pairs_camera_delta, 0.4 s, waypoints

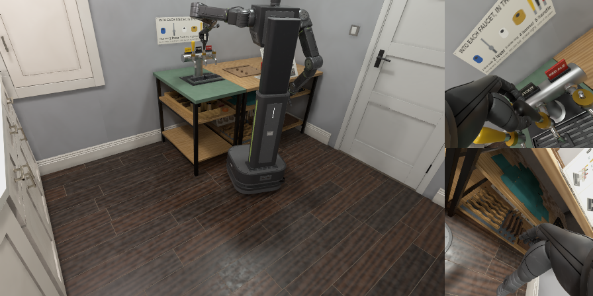R 558 -384 2209, 15 84 52, -40 -43 81, 81, tips 13 -10 103, 18 89 104, 3 90 105, -11 90 102, -24 88 86. L -149 -886 2144, -5 83 55, 68 43 -59, 25, tips 13 -19 105, 20 -56 106, 5 -57 106, -8 -34 55, -18 -33 50. Base. Camera 1515, 5 -84 -55

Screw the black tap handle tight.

R: position x=+0 y=+0 z=+0 rotation rx=+0.0 ry=+0.0 rz=+0.0 thumb thumb_x=+0 thumb_y=+0 thumb_z=+0 index index_x=+0 index_y=+0 index_z=+0 middle middle_x=+0 middle_y=+0 middle_z=+0 ring ring_x=+0 ring_y=+0 ring_z=+0 little little_x=+0 little_y=+0 little_z=+0 | L: position x=+0 y=+1 z=-1 rotation rx=-1.9 ry=+23.6 rz=+15.2 grip=-18 thumb thumb_x=+1 thumb_y=-21 thumb_z=-6 index index_x=-1 index_y=+10 index_z=-3 middle middle_x=+0 middle_y=+11 middle_z=-4 ring ring_x=+0 ring_y=+0 ring_z=-3 little little_x=+1 little_y=+0 little_z=-2 | base forward=+0 left=+0 turn_left=+0.0
